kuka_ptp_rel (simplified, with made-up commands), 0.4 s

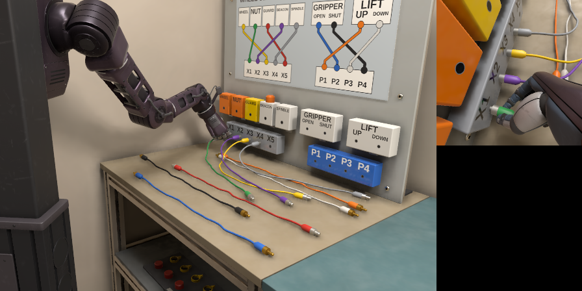R joints 39 8 23 60 -31 -73 141, 601 -421 57, 76 -21 -61, -61 -55 -57, 3, tips 14 28 104, 13 49 106, 6 38 53, -8 36 47, -18 36 43. Torso joints 760. Base. Camera -760 -495 408, 96 7 -28, 8 -100 1

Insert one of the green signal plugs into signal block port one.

PTP_REL {A1 1.15, A2 0.63, A3 -0.03, A4 -2.29, A5 -0.06, A6 0.95, A7 0.35}
GRIP(0.0)
